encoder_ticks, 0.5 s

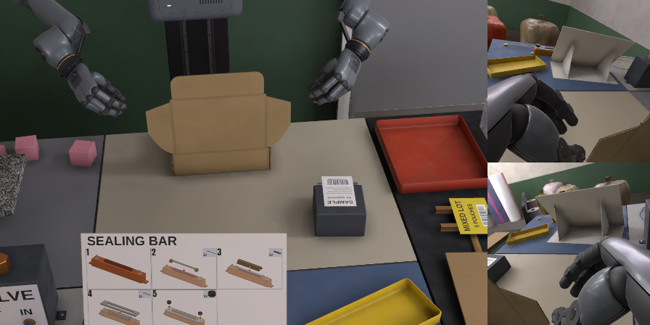R joints 55 92 -57 115 113 -25 42, 604 -202 244, -1 76 -64, 100 1 -1, 24, tips 17 26 124, 25 67 124, 6 67 125, -13 40 67. L joints 25 84 -20 104 118 -42 28, 605 285 242, -1 -77 -64, -100 0 2, 24, tips 17 -26 124, 25 -67 124, 6 -67 124, -13 -40 67. Torso joints 651. Base. Camera 2174 4 1256, -79 5 -61, 8 100 -2
2677,3090,1395,3354,3338,1765,2528,24,17,26,124,25,67,124,6,67,125,-13,40,67,2331,3009,1821,3230,3387,1569,2371,24,17,-26,124,25,-67,124,6,-67,124,-13,-40,67,651,0,0,2048

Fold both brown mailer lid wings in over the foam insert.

2659,3075,1430,3334,3415,1769,2486,25,17,26,124,25,67,125,6,67,125,-13,40,67,2329,2981,1843,3202,3427,1555,2357,25,17,-26,123,25,-67,124,6,-67,124,-13,-40,67,651,0,0,2048
